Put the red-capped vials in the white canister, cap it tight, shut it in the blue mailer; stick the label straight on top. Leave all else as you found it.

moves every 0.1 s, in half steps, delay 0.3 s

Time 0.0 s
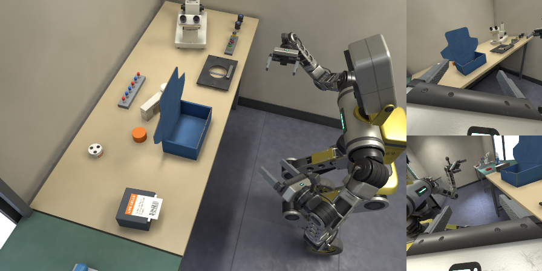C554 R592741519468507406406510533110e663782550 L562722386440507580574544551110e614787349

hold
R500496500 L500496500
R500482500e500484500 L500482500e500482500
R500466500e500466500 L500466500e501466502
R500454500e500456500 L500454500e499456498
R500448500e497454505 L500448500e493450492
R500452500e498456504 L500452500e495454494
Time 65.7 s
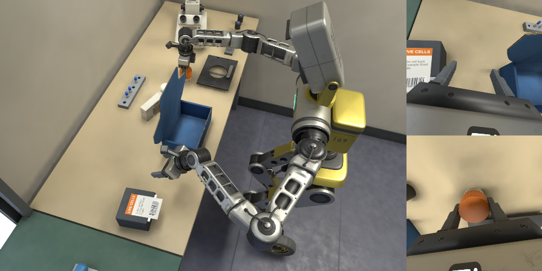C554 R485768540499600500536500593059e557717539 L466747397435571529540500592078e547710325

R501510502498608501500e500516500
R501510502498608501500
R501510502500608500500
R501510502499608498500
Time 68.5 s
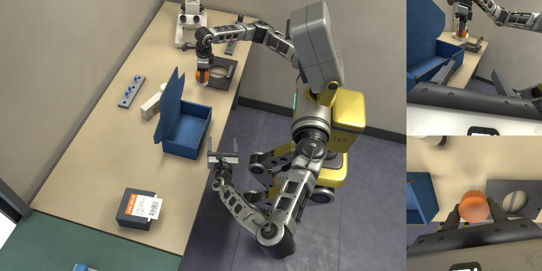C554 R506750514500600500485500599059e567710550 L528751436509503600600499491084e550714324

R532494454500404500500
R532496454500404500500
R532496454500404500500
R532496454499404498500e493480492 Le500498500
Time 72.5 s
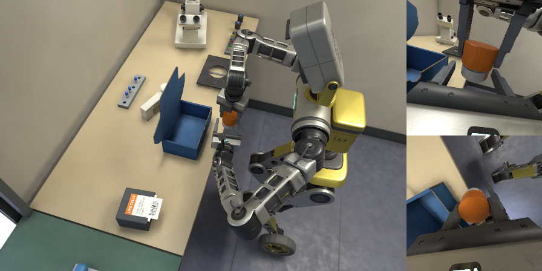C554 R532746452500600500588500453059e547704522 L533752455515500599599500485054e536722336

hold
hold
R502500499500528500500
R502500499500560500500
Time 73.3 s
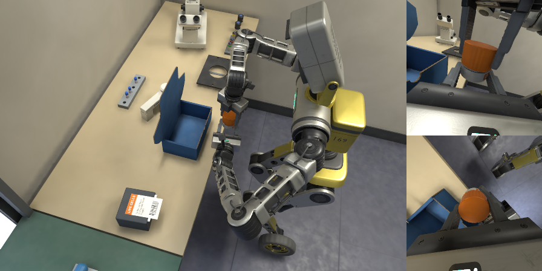C554 R533746452499600500564500423059e547703522 L533752455515500599599500485054e536722336

R502500499500602497500
R503500500500602500500
R503500500500604500500
R502500499499604498500
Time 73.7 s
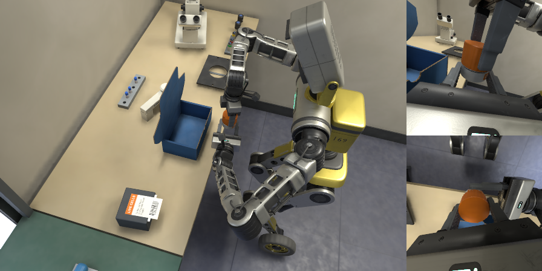C554 R532746452500600500503500400059e547702522 L533752455515499599599500485054e536722336

R502500499500602497500
R502500499499602498500
R502500499499602498500e503482500
R502500499499602498500
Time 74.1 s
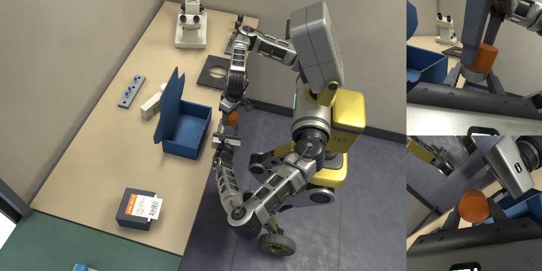C554 R532746452499600500425500434059e547700522 L533752455515499599599500485054e536722336

R503500497499604498500
R502500499499604498500
R502500499499602498500
R502500499499602498500
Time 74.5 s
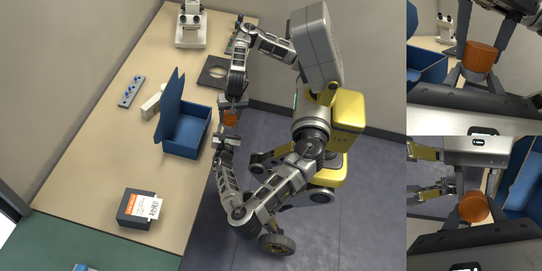C554 R532746452499600500400499506059e548696523 L533752455515499599599500485054e536722336

R502500499499604498500
R502500499497604497500
R502500499499602498500
R502500499499602498500
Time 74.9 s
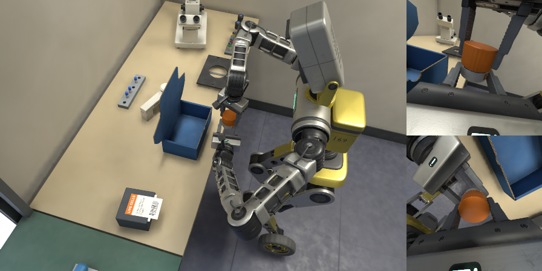C554 R532746452499600501426499567059e548694523 L533752455515500599599499485054e536722336

R502500499499602498500
R502500499499604498500
R502500499499604498500e506476498
R502500499499602498500
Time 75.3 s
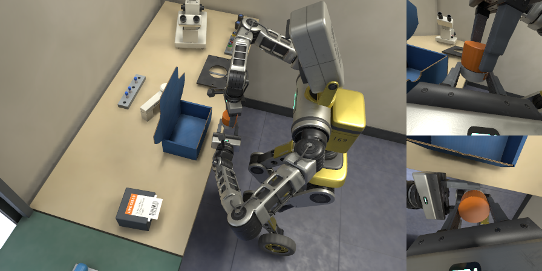C554 R533746452499600501503499600059e549691522 L533752455515500599599499485054e536722336

R500500500499602498500
R500500500499604498500
R500500500499604498500
R502500499500596500500
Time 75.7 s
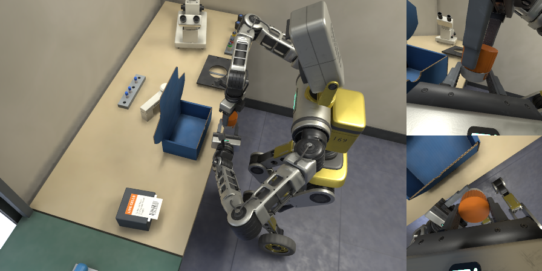C554 R533746452500600500573500569059e550686522 L533752455515500599599500485054e536722336

R502500499500560500500
hold
hold
hold
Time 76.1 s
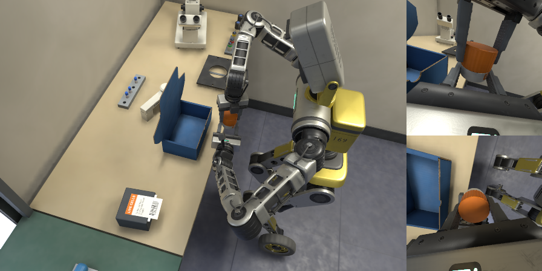C554 R533746452500600501599500511059e551683521 L533752455515500599599500485054e536722336

R500500500499500498510
R500500500499500498509
hold
hold
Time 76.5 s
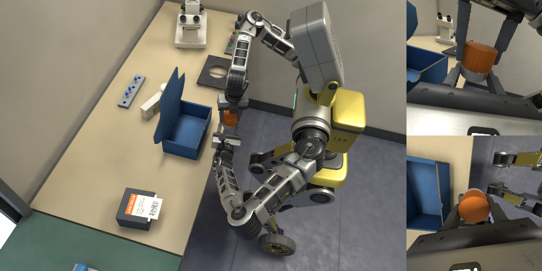C554 R533746452500600500600500510060e551683521 L533752455515500599599500485054e536722336

R500500500500484500500
R500500500500454500500
R500500500500428500500
R500500500500408500500
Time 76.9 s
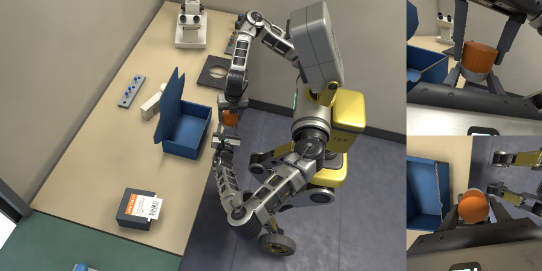C554 R533746452500600500599500514068e551683521 L533752455515500599599500485054e536722336

R500500500501398502500
R500500500500394503500
R500500500500392500500
R498500501500394500500
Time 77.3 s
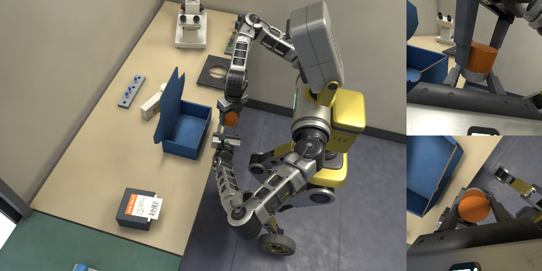C554 R533746452500600500570500571068e550687522 L533752455515500599599500485054e536722336

R500500500500394500500
R500500500500394500500
R500500500500394500500
R500500500500394500500
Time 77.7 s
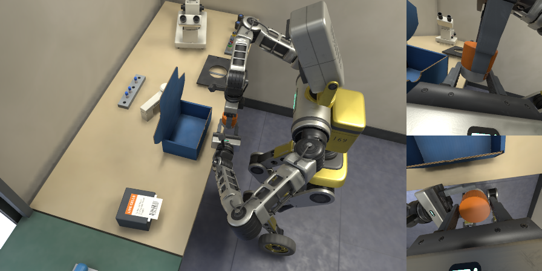C554 R533746452500600500497500600068e549691523 L533752455515500599599500485054e536722336

R502500499500394500500
R500500500500394500500
R500500500500392500500
R500500500500394500500e500504503
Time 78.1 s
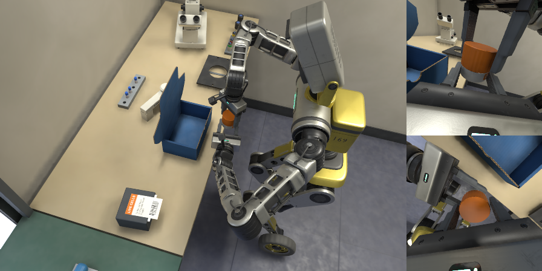C554 R533746452500600500434500575068e548694523 L533752455515500599599500485054e536722336

R500500500498394501500
R500500500500394500500
R500500500500394500500
R500500500500394500500
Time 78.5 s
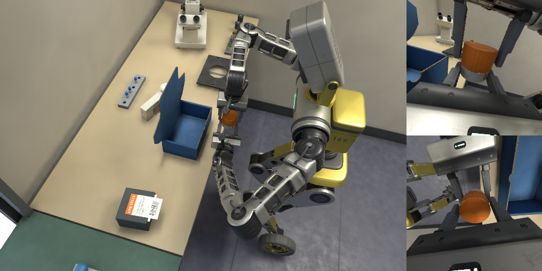C554 R533746452500600500400500504068e548697522 L533752455515500599599500485054e536722336

R501500502500394500500
R500500500500392500500
R500500500500392500500
R500500500500394500500
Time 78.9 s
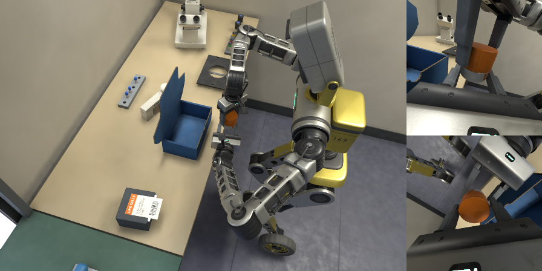C554 R533746452500600500435500424068e547700522 L533752455515500599599500485054e536722336

R500500500500394500500
R500500500500394500500
R500500500500418500500
R500500500498460501500
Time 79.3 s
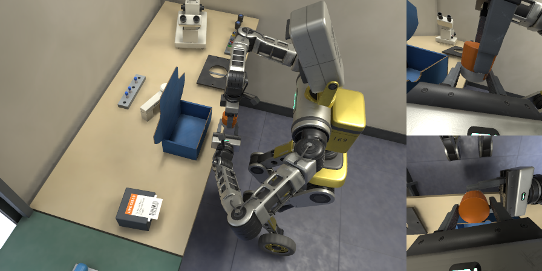C554 R533746452500600500510500400068e547702522 L533752455515500599599500485054e536722336

R500500500498490501479
hold
hold
hold
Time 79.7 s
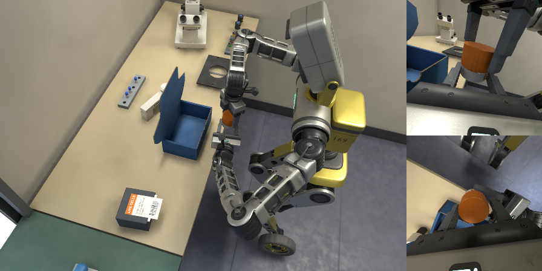C554 R533746452500600500546500411059e547704522 L533752455515500599599500485054e536722336

R502500499500514500500
R502500499500540500500
R502502499500564500500
R500502500500582500500
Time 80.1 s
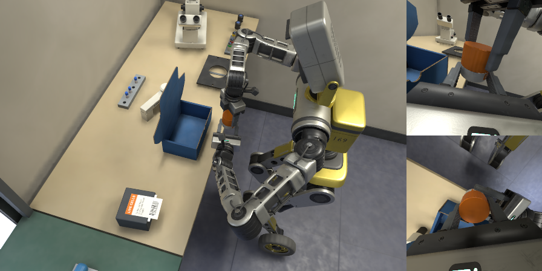C554 R533746452500600500542500409059e547703522 L533752455515500599599500485054e536722336

R500500500502592499500
R500500500500594497500e502484499
R502502499500594500500 L500500500e496490501
R502500499500594500500 Le496490501
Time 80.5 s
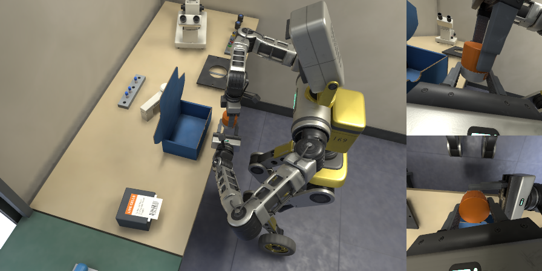C554 R533746452500600500486500401059e547702522 L533752455515499599599500485054e536723336

R500500500500594497500
R500502500500594497500
R501502502500594497500
R503502500500594497500
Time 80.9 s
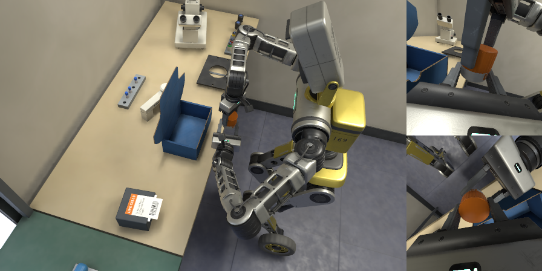C554 R533746452499600500425499434059e548699522 L533752455515499599599499485054e536722337

R503500500500588497500
R502500499500576497500
R500502500500568497500
R500502500500566497500
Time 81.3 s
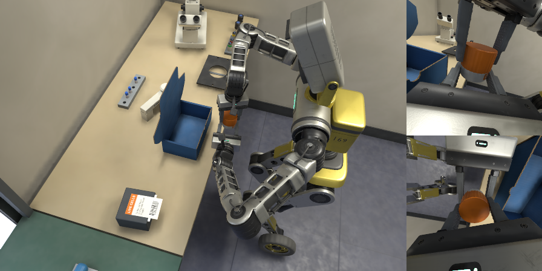C554 R533746452499600500400499498059e548697523 L533752455515500599599499485054e536721337

R503500500500550497500
R501500502500528500500
hold
hold
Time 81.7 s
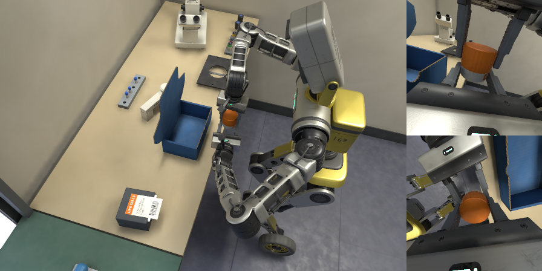C554 R533746452500600500408500539059e548696522 L534752455518500598598500482055e535721337

R498502501500528497500
R498502501500548497500
R498500501500540500500
R500500500500522500500
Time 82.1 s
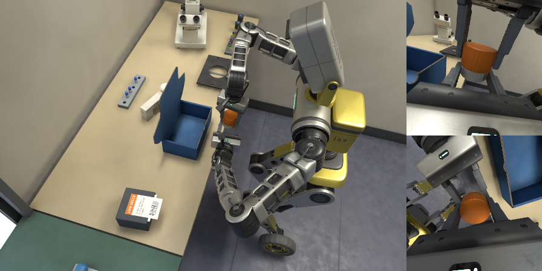C554 R533747452499600500410499544058e548696522 L534752455518500598598500482055e535721337

hold
hold
L494498500500490500520
hold
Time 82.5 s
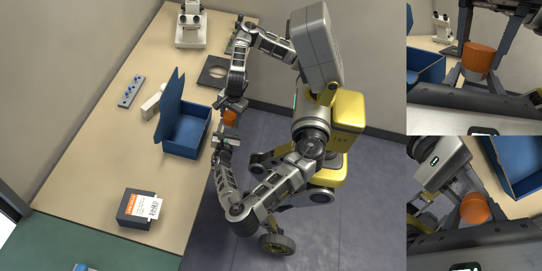C554 R533747452500600500419500559058e548695522 L534752455519500598598500481055e535720338

hold
L500500500
R500498500 L497502484
R500496500 L493500456
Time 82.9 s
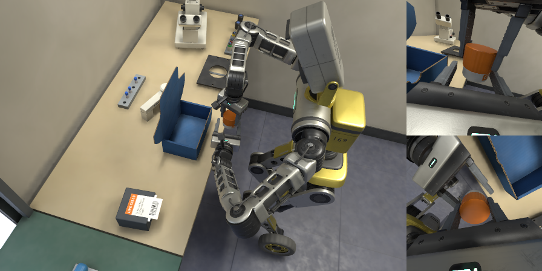C554 R533747452500600500422500562058e548695522 L533752455516500599599500484075e535721337

R500490500500496500500 L495498425497500500500
R497482500500488500500 L501496406490502501497
R484474500500468500500 L512488394484504503500
R467464499500442500500 L524478387480504504495
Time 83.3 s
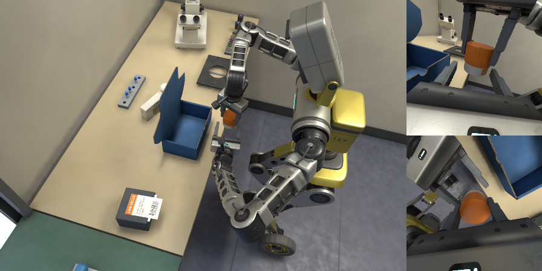C554 R533746452500600500421500561058e548695522 L532752446515501599599500485075e541718330

R446468499500422500500 L528470383476504503491
R426488501500412503500 L527466384473504502500
R415506500500406503500 L516458388471506504495
R413516501501404502500 L499450392471506504500
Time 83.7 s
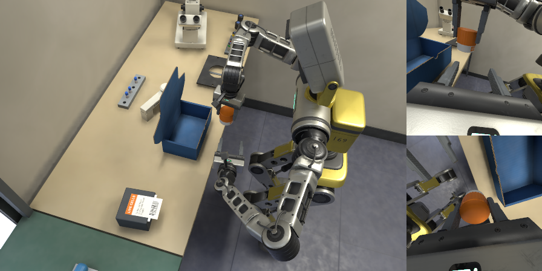C554 R528740452501600500406501534058e548694521 L535749425516513598599501484063e558711319

R412518500500404500500 L475440405471504504495
R411518501500404500500 L449434423473504505500
R416514501500412503500 L423434448473506505495
R429508501500426503500 L404438475474506504500
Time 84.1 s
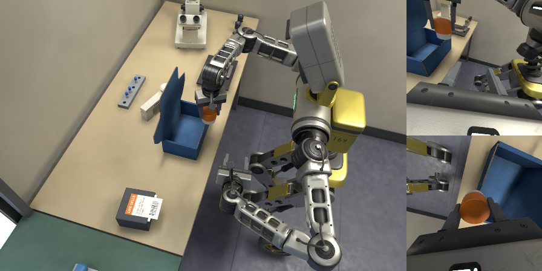C554 R507742452501600500410501457058e545698513 L535737399518536592598500481053e587713312

R452504499500448503500 L392444498473504505495
R479500500501476502500 L387454516474504507500
L384462532474504507495
L384470540474504507500e382446568
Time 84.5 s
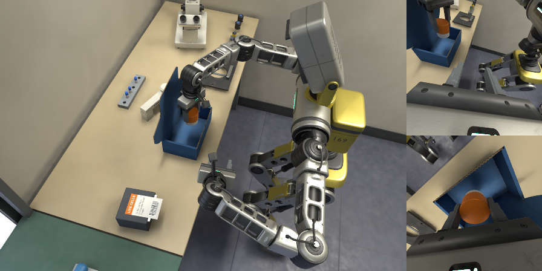C554 R492744453500600500445500416058e543699503 L515724392519554582597500478043e568708315

L383476546474502507497e385446584
L386482552473502508500e392450599
L388492557473504508500e401456615
L392500565473504508500e414460630
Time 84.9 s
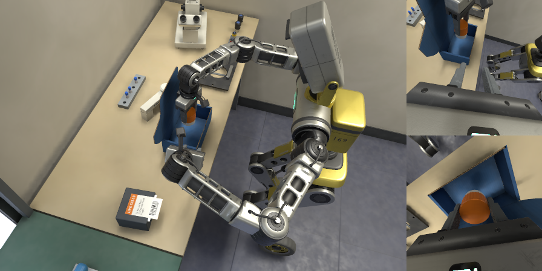C554 R492743453500600500448500415058e542699503 L490717399518570569597500475035e543697330

L406512566475502508500e430470630
L423522561478502508500
R500500500 L450520543484502506500
L477510523
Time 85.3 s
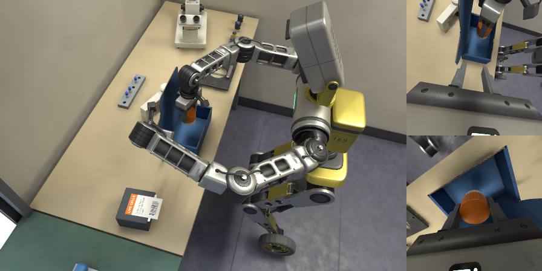C554 R492744453500600500447500415058e542699503 L468717412516583554596499473035e524689356

hold
hold
hold
hold
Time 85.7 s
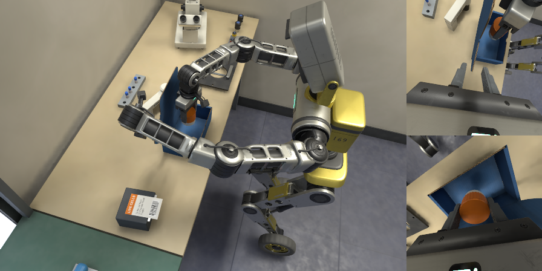C554 R492744453500600500447500415058e543699503 L462720418514587548596500472035e520689369

hold
hold
R498524501
R500550503
R500566503
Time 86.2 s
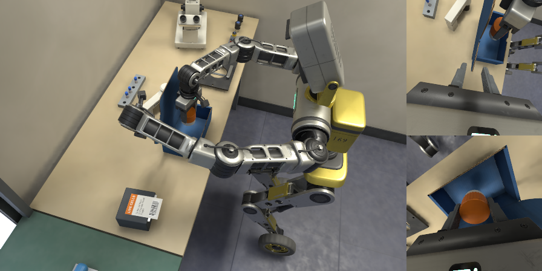C554 R492744453500600500447500415058e543699503 L462720418514587548596500472035e520689368

R498572501
R500572500500498500500
R500564500
R500546500
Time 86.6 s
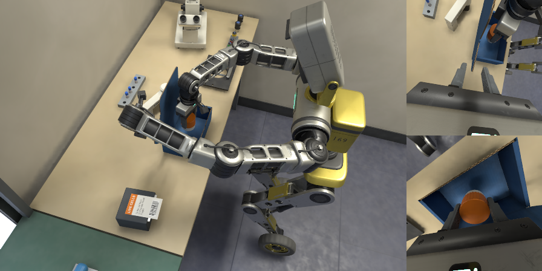C554 R491757453500600500447500415058e542706504 L462720418514587548596500472035e520689368

R500530500
R502514499
R500504500
R500502500
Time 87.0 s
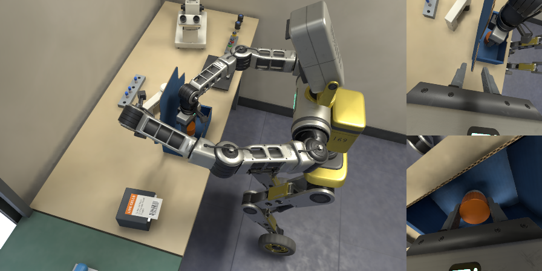C554 R491768453500600500448500414058e542711504 L462720418514587548596500472035e520689368

hold
R500502500500500500514
hold
hold
hold
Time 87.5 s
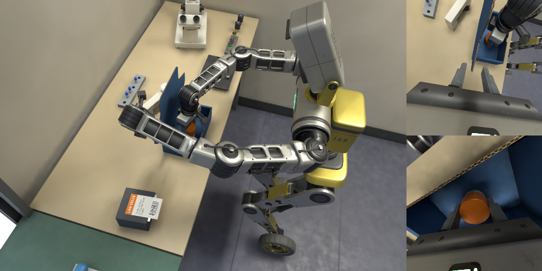C554 R492768453500600500448500415059e542711504 L462720418514587548596500472035e520689368

R500496500
R500468500
R500436500
R503412497499504498500
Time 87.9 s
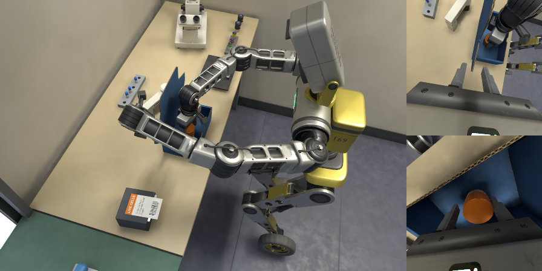C554 R492768453500600500448500415072e542711505 L462720418514587548596500472035e520689368

R510402494497510497493
R531398481493524492500
R554402471490538488493
R569406479487546485500
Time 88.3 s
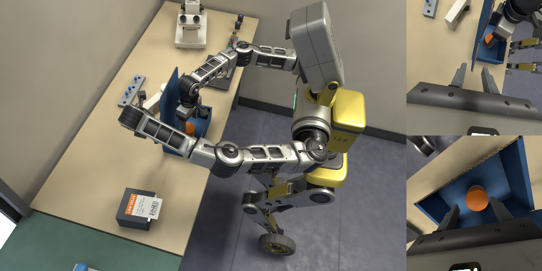C554 R492751453501600499445500416065e542703504 L462720418514587548596500472035e520689368

R569412501486550483493
R545422540484552485500
R516434576482550489493
R487452598481550490500
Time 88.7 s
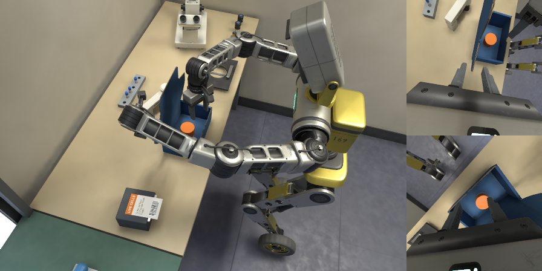C554 R504732448508599490424499435051e544696507 L462720418514587548596500472035e520689368

R466468604481550490493
R450480604481550493500
R443488605480548496500
R436498603480548499500
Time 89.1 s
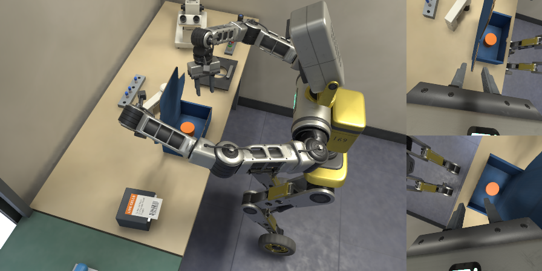C554 R505718468508595471404500473037e551694527 L462720418514587548596500472035e520689368

R431508594482548500500
R435524575483544502500
R445532550487536503497
R468524525494522502497
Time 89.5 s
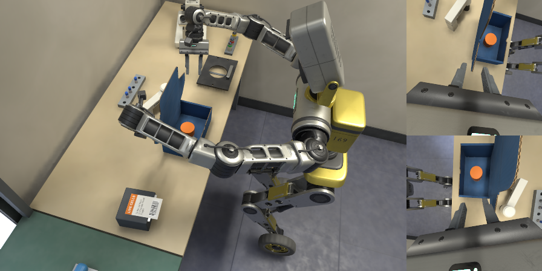C554 R492718490496590456400500510037e556697537 L462720418514587548596500472035e520689368

R490508506
hold
R500500500500500500500
hold
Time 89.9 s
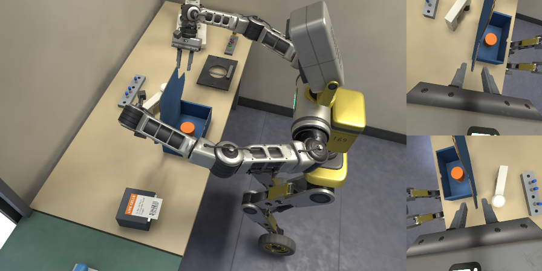C554 R484722497487587452404500527034e557700539 L462720418514587548596500472035e520689368

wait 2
R501514492 L505518509
R500526482500500500493 L507534518500498500493
R499532480 L506540519
R497530481500500500491 L506536519500500500492
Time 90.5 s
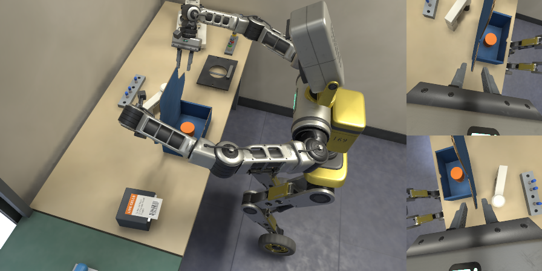C554 R484723497486587452404500527034e557701540 L462721419514587548596500472035e520689368

R496530483 L506534519500500500500
R495526485 L504530517
R498516491 L504520510
hold
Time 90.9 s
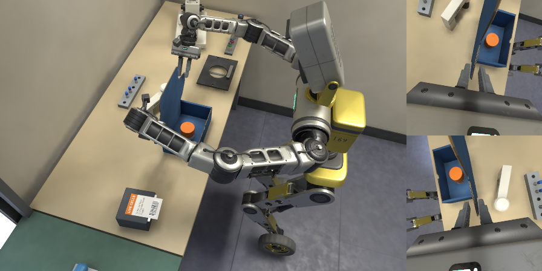C554 R483730493487587452404500527021e557704539 L464729423514587548596500472020e520692365

hold
R500498500500500500486 L500498500500500500486
hold
hold
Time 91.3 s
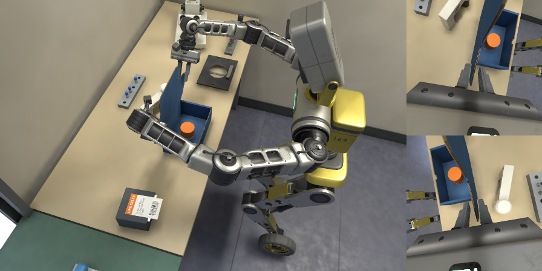C554 R483732491487587452404500527021e556705539 L464732425514587548596500473020e520694365

R502500499498500501497
hold
R500500500500500500504 L500500500
hold
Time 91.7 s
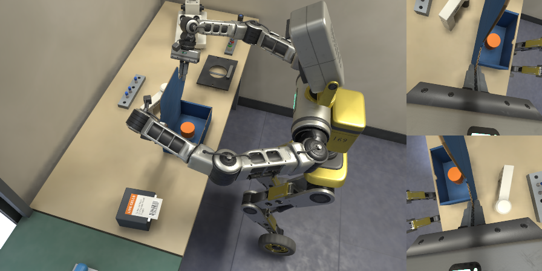C554 R483732491486587452404500527003e556705539 L464732425514587548596500473003e520694365

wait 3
R500500500500500500497
R502500499500504500500 L502500499500496500500
R507500496500522500500 L507500499500478500500
R513500494500542500500e529496536 L513500499500458500500
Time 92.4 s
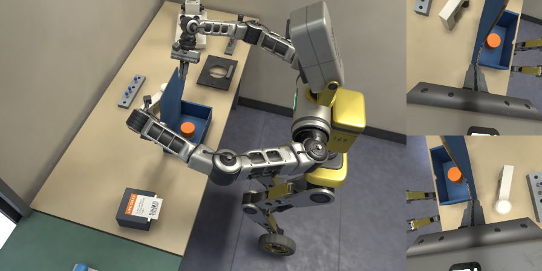C554 R483732491486587452404500527003e556705539 L464732425514587548596500473003e520694365

R516500491500554500500e533494538 L518500500500446500500
R515500490500558500500e529488530 L520500501500442500500
R515500487499558498500e520486520 L520500504500442500500
R514500485499558498500 L519498507502440499500
